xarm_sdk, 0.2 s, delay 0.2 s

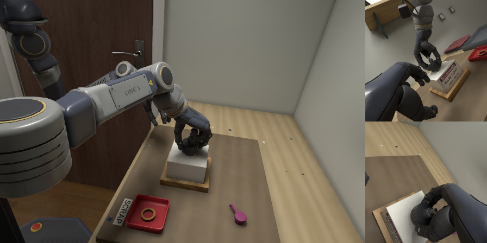R 591 -41 129, 0 0 -100, 95 30 0, 41, tips 15 20 124, 25 75 125, 6 75 125, -10 42 56, -22 41 51. L 504 96 125, 38 -43 -82, -53 62 -57, 51, tips 14 -14 124, 24 -79 125, 6 -79 125, -10 -40 66, -21 -39 59. Base. Camera 500 -583 514, 10 86 -49, 99 -7 8
right.set_servo_cartesian([591.5, -40.7, 128.9, 179.9, 0.1, 107.4])
right.set_gripper_position(359)
right.move_thumb(15.1, 19.5, 124.3)
right.move_index(24.7, 75.3, 125.3)
right.move_middle(5.9, 74.9, 125.3)
right.move_ring(-10.1, 41.8, 56.1)
right.move_little(-21.7, 41.0, 51.1)
left.set_servo_cartesian([504.2, 95.7, 124.7, -144.9, 0.1, -139.1])
left.set_gripper_position(447)
left.move_thumb(14.5, -13.7, 124.3)
left.move_index(23.6, -79.2, 125.5)
left.move_middle(6.0, -79.3, 125.1)
left.move_ring(-10.0, -40.4, 66.0)
left.move_little(-21.2, -39.4, 59.1)
base.move(0.0, 0.0, 0.0)

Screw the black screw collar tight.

right.set_servo_cartesian([592.3, -40.3, 129.0, 180.0, 0.1, 60.8])
right.set_gripper_position(223)
right.move_thumb(19.2, 62.7, 107.2)
right.move_index(20.8, 51.1, 118.2)
right.move_middle(5.9, 53.7, 117.1)
right.move_ring(-10.5, 42.9, 55.7)
right.move_little(-21.5, 41.7, 50.4)
left.set_servo_cartesian([504.2, 95.7, 124.8, -144.9, 0.1, -139.1])
left.set_gripper_position(450)
left.move_thumb(14.6, -13.5, 124.6)
left.move_index(23.9, -79.3, 125.9)
left.move_middle(5.3, -79.3, 125.6)
left.move_ring(-10.0, -40.6, 65.8)
left.move_little(-20.9, -39.4, 59.1)
base.move(-0.1, 0.1, 0.0)
